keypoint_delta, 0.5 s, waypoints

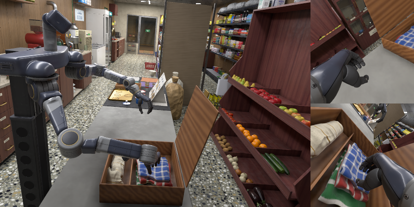R 31 658 893, 16 97 20, -1 -20 98, 28, tips 15 25 124, 21 68 125, 4 69 125, -13 69 122, -28 71 109. L -23 552 1372, 12 96 -24, -96 17 23, 30, tips 15 -25 124, 21 -69 125, 4 -69 125, -12 -70 122, -27 -72 109. Base. Camera 745, 3 33 94, 100 -8 0

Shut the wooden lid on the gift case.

R466337532456503490499510471t500499500i500500500m500500500r500500500l500499500 L500491500t500501500i500500500m500499500r500500500l500500500 B500500500
